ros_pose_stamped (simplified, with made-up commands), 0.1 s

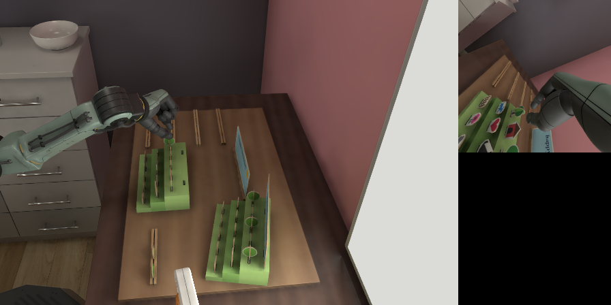R 522 -299 134, 43 -25 -87, 80 56 23, 3, tips 20 40 148, 22 72 150, 8 52 88, -13 48 79. Base. Camera -143 -947 797, 65 43 -63, 58 -82 3
pose: {position: {x: 0.5224, y: -0.2990, z: 0.1345}, orientation: {x: 0.469, y: 0.845, z: -0.007, w: 0.257}}
gripper: {position: 0.0029}
thumb: {thumb_x: 0.0199, thumb_y: 0.0404, thumb_z: 0.1484}
index: {index_x: 0.0217, index_y: 0.0724, index_z: 0.1502}
middle: {middle_x: 0.0079, middle_y: 0.0525, middle_z: 0.0880}
ring: {ring_x: -0.0133, ring_y: 0.0481, ring_z: 0.0791}
base: {forward: 0.0000, left: 0.0000, turn_left: 0.000}

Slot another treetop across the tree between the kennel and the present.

pose: {position: {x: 0.5097, y: -0.3070, z: 0.1353}, orientation: {x: 0.486, y: 0.835, z: -0.012, w: 0.257}}
gripper: {position: 0.0032}
thumb: {thumb_x: 0.0203, thumb_y: 0.0405, thumb_z: 0.1484}
index: {index_x: 0.0216, index_y: 0.0723, index_z: 0.1495}
middle: {middle_x: 0.0079, middle_y: 0.0525, middle_z: 0.0890}
ring: {ring_x: -0.0133, ring_y: 0.0481, ring_z: 0.0796}
